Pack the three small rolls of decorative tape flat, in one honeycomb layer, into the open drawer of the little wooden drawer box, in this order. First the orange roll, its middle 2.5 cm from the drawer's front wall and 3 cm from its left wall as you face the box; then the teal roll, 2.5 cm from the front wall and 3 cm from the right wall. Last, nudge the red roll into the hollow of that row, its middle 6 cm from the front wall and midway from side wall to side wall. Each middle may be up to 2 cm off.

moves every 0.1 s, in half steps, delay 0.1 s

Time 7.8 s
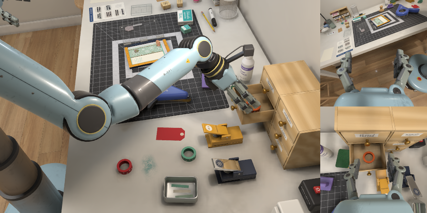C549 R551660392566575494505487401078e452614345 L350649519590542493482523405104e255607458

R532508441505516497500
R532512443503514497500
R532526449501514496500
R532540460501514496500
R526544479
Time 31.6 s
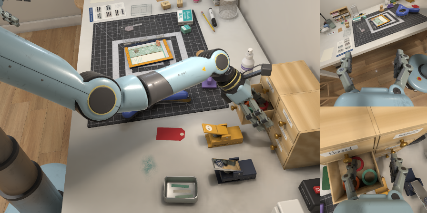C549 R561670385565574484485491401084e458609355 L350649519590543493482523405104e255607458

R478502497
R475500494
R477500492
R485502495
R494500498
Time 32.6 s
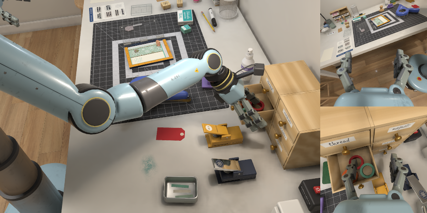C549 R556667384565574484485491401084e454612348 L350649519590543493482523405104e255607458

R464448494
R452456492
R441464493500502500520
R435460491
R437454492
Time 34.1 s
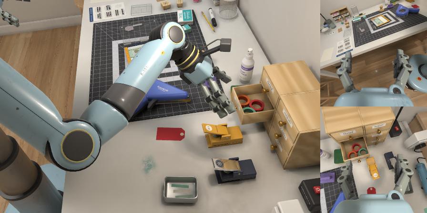C549 R533645381565574483485491402104e449613328 L350649519590543493482523405104e255607458

hold
hold
hold
hold
hold
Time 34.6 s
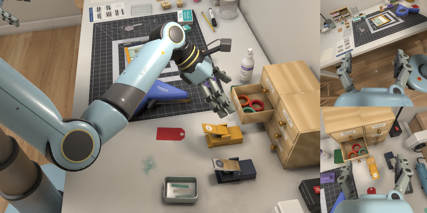C549 R533645381565574483485491402104e449613328 L350649519590543493482523405104e255607458

done
